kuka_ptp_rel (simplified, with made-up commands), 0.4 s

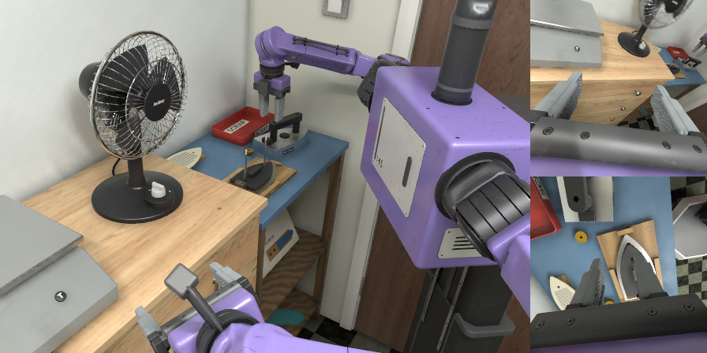R joints 114 123 76 121 -52 -133 2, 267 -550 177, -6 -5 -100, -71 70 1, 41. L joints 136 88 46 103 -6 -67 138, 511 301 320, 35 -87 -36, -87 -44 22, 94. Torso joints 815. Base. Camera 495 757 775, -14 -84 -52, -99 13 5

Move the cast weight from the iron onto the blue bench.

R: PTP_REL {A1 0.84, A2 -6.02, A3 -5.41, A4 4.80, A5 -3.90, A6 9.10, A7 2.19}
L: PTP_REL {A1 0.05, A2 0.07, A3 0.03, A4 0.13, A5 -0.14, A6 0.04, A7 0.11}
